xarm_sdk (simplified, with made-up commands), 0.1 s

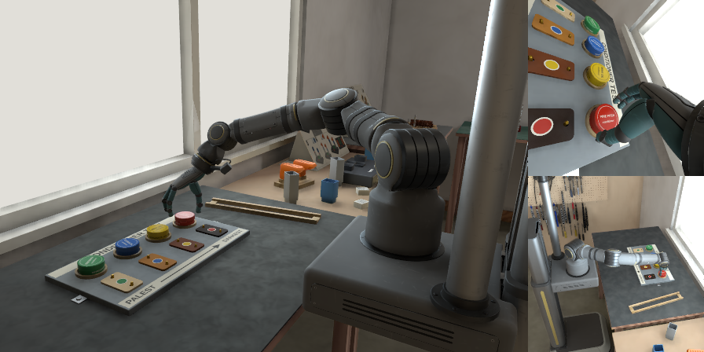R 613 -50 51, 0 0 -100, 68 73 0, 58, tips 13 4 104, 18 75 106, 3 74 105. Base. Camera -66 758 453, 46 -84 -28, -87 -49 2
arm.set_servo_cartesian([612.5, -50.0, 51.4, -179.9, 0.0, 137.1])
arm.set_gripper_position(607)
arm.move_thumb(12.5, 4.2, 104.4)
arm.move_index(18.0, 74.5, 105.6)
arm.move_middle(3.4, 74.1, 105.3)
base.move(0.0, 0.0, 0.0)

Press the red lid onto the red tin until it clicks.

arm.set_servo_cartesian([613.3, -50.0, 57.1, -179.9, 0.1, 137.1])
arm.set_gripper_position(611)
arm.move_thumb(12.6, 3.8, 104.4)
arm.move_index(17.9, 74.4, 105.6)
arm.move_middle(3.4, 74.4, 105.4)
base.move(0.1, -0.2, 0.0)
